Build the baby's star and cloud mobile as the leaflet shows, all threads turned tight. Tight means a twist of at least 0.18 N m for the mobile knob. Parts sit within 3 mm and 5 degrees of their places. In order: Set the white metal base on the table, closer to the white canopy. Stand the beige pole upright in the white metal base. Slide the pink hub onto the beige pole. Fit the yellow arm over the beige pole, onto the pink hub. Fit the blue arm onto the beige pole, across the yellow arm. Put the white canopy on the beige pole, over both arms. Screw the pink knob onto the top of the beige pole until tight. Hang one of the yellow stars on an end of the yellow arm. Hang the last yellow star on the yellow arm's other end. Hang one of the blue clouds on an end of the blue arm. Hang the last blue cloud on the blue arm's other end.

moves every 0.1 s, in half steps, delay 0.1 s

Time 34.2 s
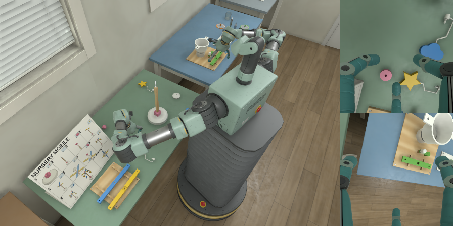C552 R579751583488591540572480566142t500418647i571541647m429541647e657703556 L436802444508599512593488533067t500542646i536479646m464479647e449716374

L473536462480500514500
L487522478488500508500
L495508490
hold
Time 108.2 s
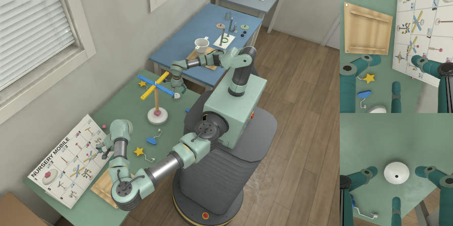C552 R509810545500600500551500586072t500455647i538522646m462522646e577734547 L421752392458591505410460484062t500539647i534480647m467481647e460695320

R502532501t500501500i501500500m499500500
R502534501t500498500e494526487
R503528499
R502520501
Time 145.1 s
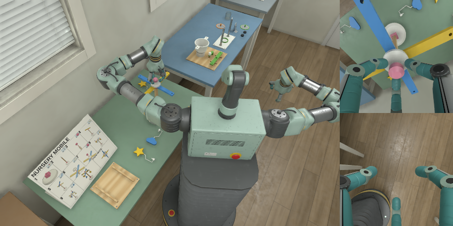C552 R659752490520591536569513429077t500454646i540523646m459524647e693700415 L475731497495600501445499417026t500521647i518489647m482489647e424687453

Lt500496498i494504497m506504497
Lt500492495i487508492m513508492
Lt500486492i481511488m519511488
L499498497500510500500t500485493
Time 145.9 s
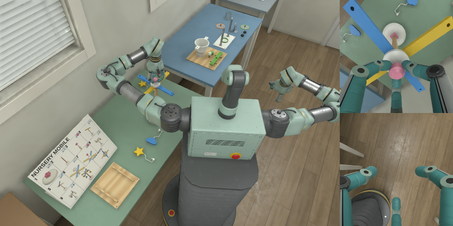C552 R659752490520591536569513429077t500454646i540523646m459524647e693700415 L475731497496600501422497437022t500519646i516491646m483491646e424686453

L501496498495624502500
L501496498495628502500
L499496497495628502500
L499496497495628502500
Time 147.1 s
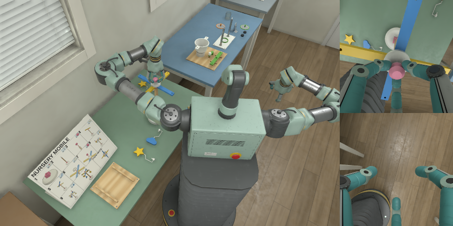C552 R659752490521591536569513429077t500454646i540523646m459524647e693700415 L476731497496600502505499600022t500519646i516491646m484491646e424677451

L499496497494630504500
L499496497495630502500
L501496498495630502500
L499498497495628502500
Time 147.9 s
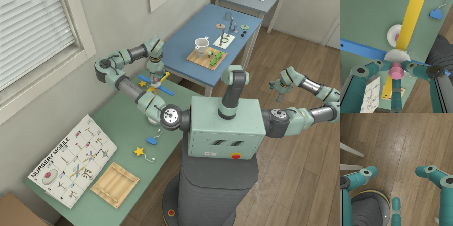C552 R659752490520591536569513429077t500454646i540523646m459524647e693700415 L476732497496600501600504498022t500519646i516491646m483491646e424672450

L499496497495628502500
L499496497495630502500
L501496498495630502500
L501498498495630502500
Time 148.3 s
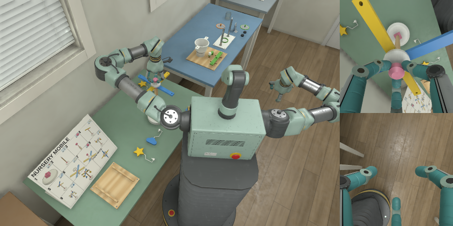C552 R659752490520591536569513429077t500454646i540523646m459524647e693700415 L475732497496600501570504429022t500519646i516491646m483491646e425669449

L499498497495628502500
L499496497496616500500
L500496496496596500500
L500496496497566501500
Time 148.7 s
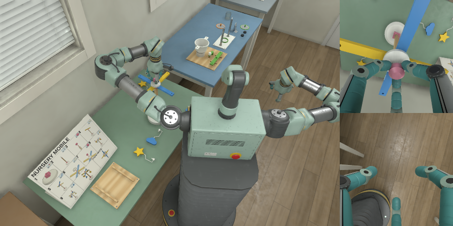C552 R659752490520591536569513429077t500454646i540523646m459524647e693700415 L475732497496600501508501400022t500519646i516491646m483491646e425667449

L499496497499536502500
hold
hold
hold
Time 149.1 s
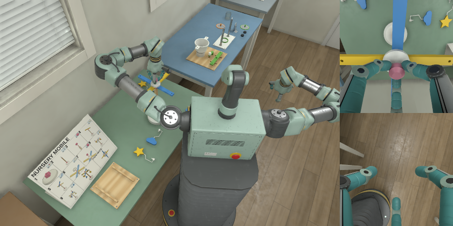C552 R659752490521591536569513429077t500454646i540523646m459524647e693700415 L475732497495600501492501400022t500519646i515491646m483491646e425667449

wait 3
Li483511490m518509490
hold
hold
Lt500493497i491506496m510505496
Lt500499500i499500500m500501500
Lt500502500i501499500m499499500
Lt500503500i502499500m498499500
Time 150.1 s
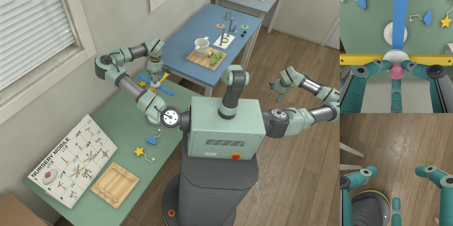C552 R659752490520591536569513429077t500454646i540523646m459524647e693700415 L475731497495600501492501400025t500521647i517490647m482490647e425667449

Lt500503499i503499499m498498499
Lt500505500i506497500m496497500
Li505497500
hold
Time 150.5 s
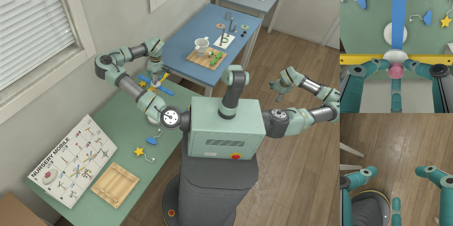C552 R659752490520591536569513429077t500454646i540523646m459524647e693700415 L475731497495600501492501400034t500526646i522488646m478487647e425667449

hold
hold
L499496497501490498500
L499496497503468499500
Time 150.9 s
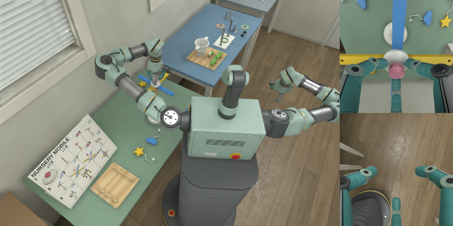C552 R659752490520591536569513429077t500454646i540523646m459524647e693700415 L475731497495600501493501400037t500526646i523487646m477487647e425667449

L499498497503438499500
L501498498504408500500
L501498498505386498500
L501498498505376498500e500508504
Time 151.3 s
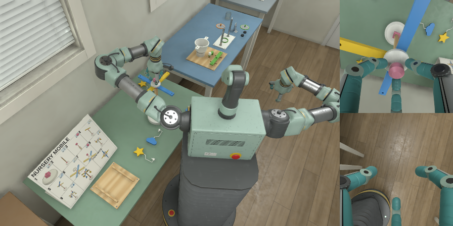C552 R659752490520591536569513429077t500454646i540523646m459524647e693700415 L476731497495600501539503408037t500526646i523487646m477487647e425668449

L499498497505372498500
L499498497507372498500
L499496497507372498500
L501498498507372498500
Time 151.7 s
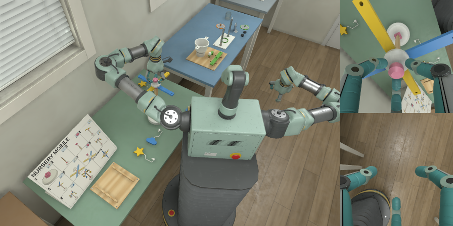C552 R659752490520591536569513429077t500454646i540523646m459524647e693700415 L475731497495600502592505461037t500526646i523487646m477487647e425670450

L499498497505372498500
L499498497505372498500
L499498497505372498500
L499498497507372498500
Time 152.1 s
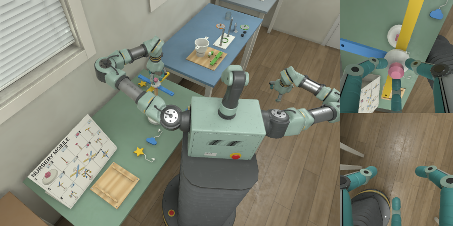C552 R659752490520591536569513429077t500454646i540523646m459524647e693700415 L476731497496600501593504536037t500526646i523487646m477487647e424673450

L499498497507372498500
L499498497507372498500e500508504
L501498498505372498500
L501498498505370498500
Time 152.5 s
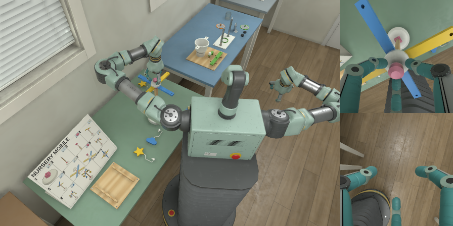C552 R659752490520591536569513429077t500454646i540523646m459524647e693700415 L475731497496600502542500591037t500526646i523487646m477487647e424675450

L501498498505370498500
L499498497507372498500
L499498497505372498500
L499498497505372498500
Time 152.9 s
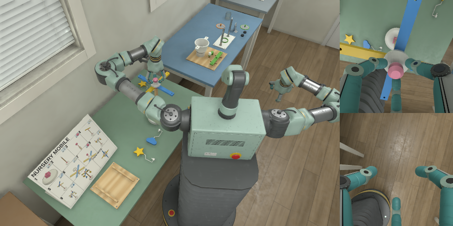C552 R659752490520591536569513429077t500454646i540523646m459524647e693700415 L476731497496600502467497594037t500526646i523487646m477487647e424678451

L499498497505372498500
L499498497505372498500
L499496497507372498500
L499498497505372498500
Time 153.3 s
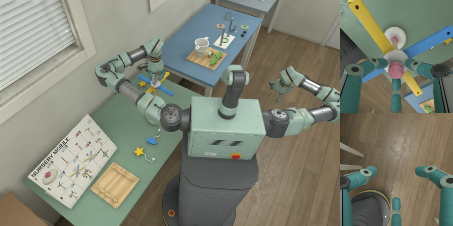C552 R659752490520591536569513429077t500454646i540523646m459524647e693700415 L475731497496600502410496544037t500526646i523487646m477487647e423681452

L499498497505372498500
L499498497505372498500e505512508
L501498498504372500500
L501498496504372500500
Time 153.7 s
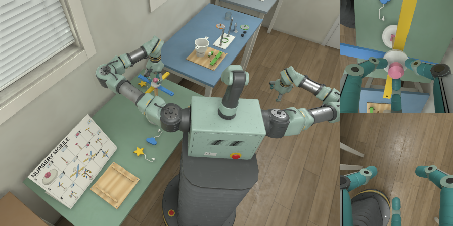C552 R659752490520591536569513429077t500454646i540523646m459524647e693700415 L475731497496600501405496469037t500526646i523487646m477487647e424684452

L501498496505382498500
L499498497505402498500
L499498497504434500500
L499498497502466501500
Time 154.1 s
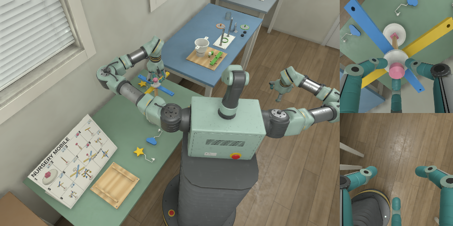C552 R659752490520591536569513429077t500454646i540523646m459524647e693700415 L475731497496600501440499420037t500526646i523487646m477487647e424687453

hold
hold
hold
hold
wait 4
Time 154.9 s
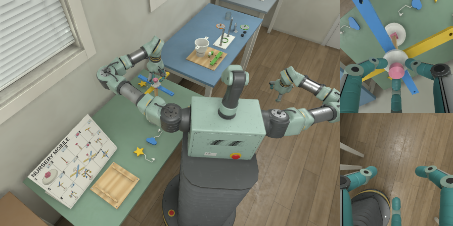C552 R659752490520591536569513429077t500454646i540523646m459524647e693700415 L475731497495600501444498417037t500526646i523487646m477487647e424687453

Lt500492500i493504500m508504500
Lt500497500i499501500m502501499
Lt500494498i492505497m509505496
Lt500495500i496502500m505503500
Lt500497501i497502501m502502501
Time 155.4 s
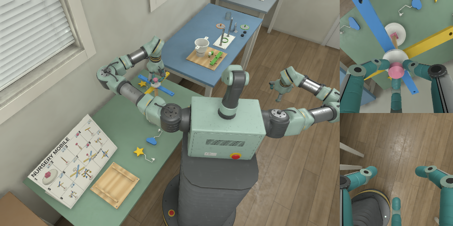C552 R659752490520591536569513429077t500454646i540523646m459524647e693700415 L475731497495600501444498417025t500521646i518490646m483490646e424687453

Lt500498499i497502499m502502499
Lt500493495i489506493m511506493
Lt500487493i482510489m517510489
L499498497500510500500i483509490m517508490
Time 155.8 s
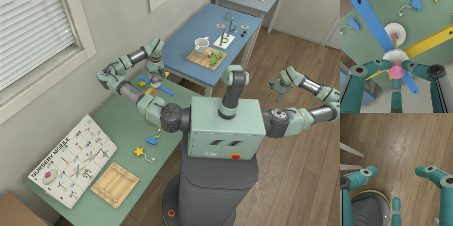C552 R659752490520591536569513429077t500454646i540523646m459524647e693700415 L475732497495600501444498417022t500519645i517491645m484491645e424687453

L499498497500530500500i484508491m516508491
L499496497497562501500t500489495
L501496498496592500500
L501496498495614502500i485509492m516507491
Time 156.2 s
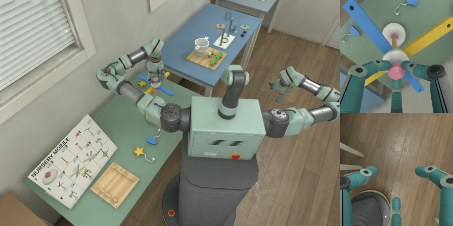C552 R659752490520591536569513429077t500454646i540523646m459524647e693700415 L475732497495600501422497438022t500519645i517490645m484492645e424686453

L501496498495624502500
L499496497495628502500
L499496497493628502500
L499496497493628502500
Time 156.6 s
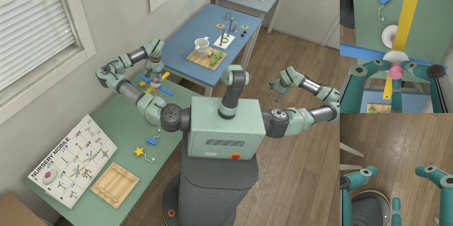C552 R659752490521591536569513429077t500454646i540523646m459524647e693700415 L475732497495600501402495517022t500519645i517490645m484492645e424683452

L501496498495628502500
L501496498495628502500
L501496498495630502500
L499496497493630502500e504476500
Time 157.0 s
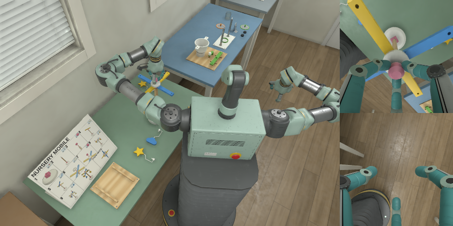C552 R659752490521591536569513429077t500454646i540523646m459524647e693700415 L475732497495600501434496575022t500519645i517490645m484492645e424680452

L499496497495628502500i484509491m516506492
L499496497495628502500
L499496497495628502500
L499496497493628502500
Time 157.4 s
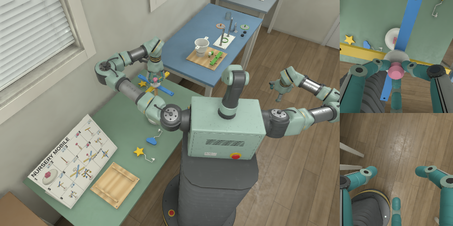C552 R659752490521591536569513429077t500454646i540523646m459524647e693700415 L475732497495600502505499600022t500519645i517491645m484491645e424676451

L499496497495628502500
L501498498495628502500
L501496496495630502500
L501496496495630502500
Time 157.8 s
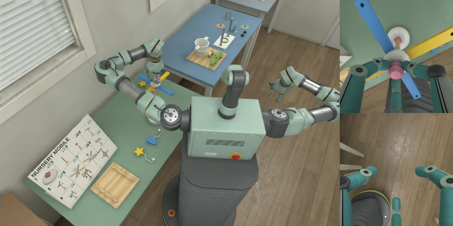C552 R659752490521591536569513429077t500454646i540523646m459524647e693700415 L476732497496600501573502568022t500519645i517490646m485491645e424674450

L499496497495630502500
L499496497495628502500
L499496497495628502500e506480500
L499496497495628502500
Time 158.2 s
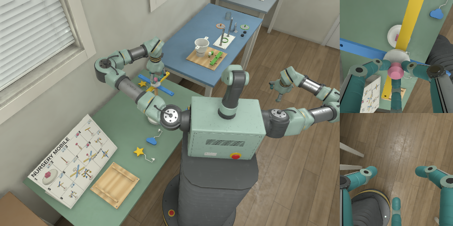C552 R659752490521591536569513429077t500454646i540523646m459524647e693700415 L475732497496600502600504498022t500518645i517490646m484491645e424672450

L499496497495628502500
L499498497495628502500
L501498498495628502500
L501496498495630502500
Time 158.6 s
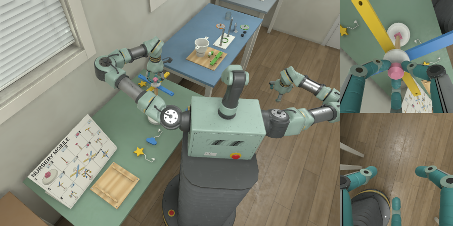C552 R659752490520591536569513429077t500454646i540523646m459524647e693700415 L475732497496600502570504429022t500518645i517490645m484491645e425669449

L499496497495630502500
L499496497495618502500
L499498497495596502500
L501498498497566501500i483509490m517506491
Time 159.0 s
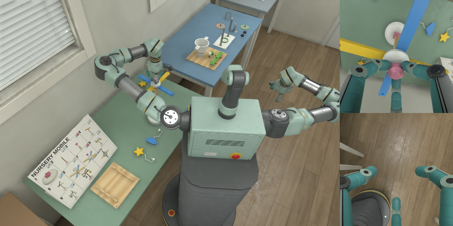C552 R659752490521591536569513429077t500454646i540523646m459524647e693700415 L475732497496600501507502400022t500518645i517490645m484491645e425668449

L501496498499536502500
hold
hold
L499496497500500500500
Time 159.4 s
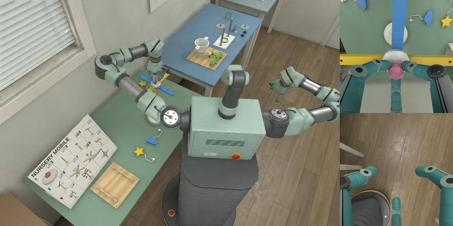C552 R659752490520591536569513429077t500454646i540523646m459524647e693700415 L476732497495600502491501400022t500518645i517491645m484490645e425667449

hold
Lt500495498i491504496m509503496
Lt500501500i499500500m501500500
Lt500502500i501499500m499499500
Lt500503500i502499500m498499500
Lt500503500i503499500m497498500
hold
Lt500502500m498499500
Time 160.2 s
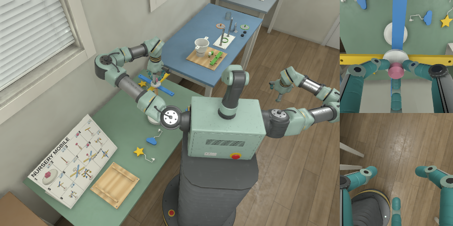C552 R659752490520591536569513429077t500454646i540523646m459524647e693700415 L476732497495600502491501400029t500522645i520489646m481489646e425667449

Lt500502500i502499500m497499500
L499498497500488500500t500503501i502498501m497499501
L499498497501468498500
L499498497503438499500t500502501m498499501
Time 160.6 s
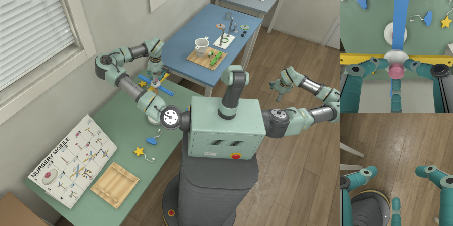C552 R659752490520591536569513429077t500454646i540523646m459524647e693700415 L476732497495600501498501400035t500526646i523487646m478487646e425667449

L499498497505408498500e501504503
L499498497505386498500
L500498496505376498500
L501498498505372498500
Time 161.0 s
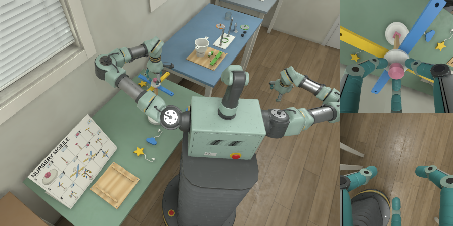C552 R659752490520591536569513429077t500454646i540523646m459524647e693700415 L475732497496600501556503417037t500526646i523487647m477487647e425668449

L501498498504372500500
L501498498507372498500
L499498497507372498500
L499498497507372498500
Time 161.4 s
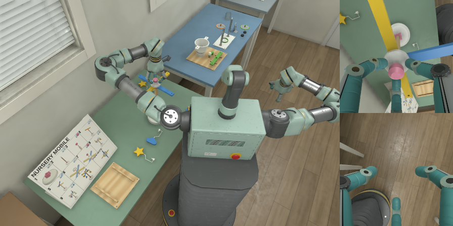C552 R659752490520591536569513429077t500454646i540523646m459524647e693700415 L476732497496600502599505489037t500526646i523487647m477487647e424671450

L499498497505372498500
L499498497505370498500
L499498497505370498500
L499498497507372498500e502506505
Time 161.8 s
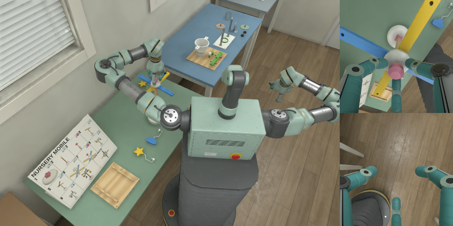C552 R659752490520591536569513429077t500454646i540523646m459524647e693700415 L475732497496600501584503554037t500526646i523487647m477487647e424674450

L499498497507372498500
L499498497507372498500
L499498497505372498500
L501498498505372498500
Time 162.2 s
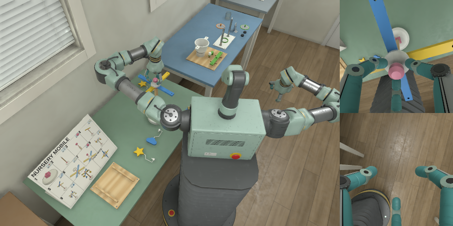C552 R659752490520591536569513429077t500454646i540523646m459524647e693700415 L475732497496600502523499597037t500526646i523487647m477487647e424676450

L501498498505372498500
L501498498505372498500
L499496497505372498500
L499498497505372498500
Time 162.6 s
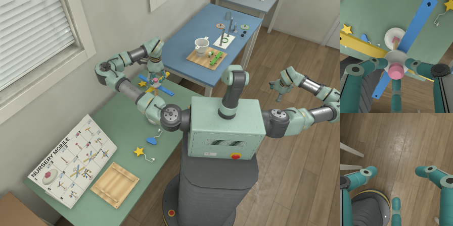C552 R659752490520591536569513429077t500454646i540523646m459524647e693700415 L476732497496600501449497586037t500526646i523487647m477487647e424679451

L499498497507370498500
L499498497505370498500
L499498497505372498500
L499498497505372498500
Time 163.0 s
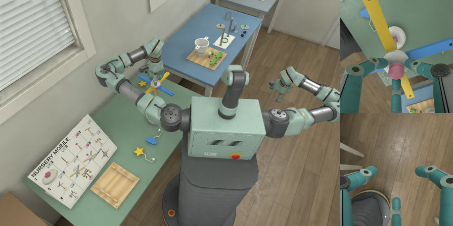C552 R659752490520591536569513429077t500454646i540523646m459524647e693700415 L475732497496600501404496526037t500526646i523487647m477487647e423682452

L499498497504372500500
L499498497504372500500
L501498498505372498500e505512508
L501498498507384498500
